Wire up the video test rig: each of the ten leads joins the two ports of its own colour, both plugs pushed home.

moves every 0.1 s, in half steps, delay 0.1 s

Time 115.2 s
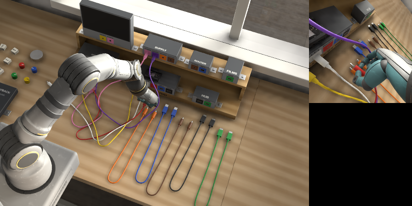C556 R503831474478596519589528465000t515529590i516547592m505538553e459726425

R519510550498502498500
R516502541
R511500531
R508498517
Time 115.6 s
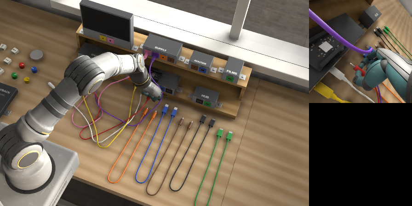C556 R506833482479596518589526464000t515529590i516547592m505538553e460732429

hold
hold
hold
hold
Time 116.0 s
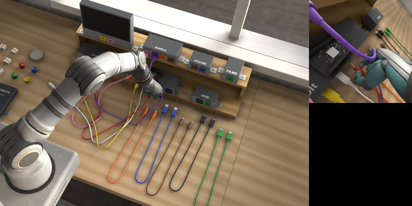C556 R507833484479596518589526464000t515529590i516547592m505538553e460734430

R502498504
R503498510
R503500514
R503500514
